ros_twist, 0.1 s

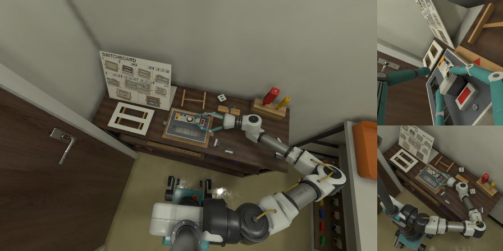R 534 -23 107, 14 95 -28, -4 -28 -96, 45, tips 0 -27 200, 26 14 200, -26 14 200. Base. Camera 160 -4 954, 36 4 -93, 9 -100 -1

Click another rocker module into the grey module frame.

twist: {linear: {x: 0.004, y: -0.012, z: -0.034}, angular: {x: 0.00, y: 0.00, z: 0.00}}
gripper: {position: 0.030}
thumb: {thumb_x: 0.000, thumb_y: 0.000, thumb_z: 0.000}
index: {index_x: 0.000, index_y: 0.000, index_z: 0.000}
middle: {middle_x: 0.000, middle_y: 0.000, middle_z: 0.000}
cmd_vel: {linear: {x: 0.000, y: 0.000}, angular: {z: 0.00}}
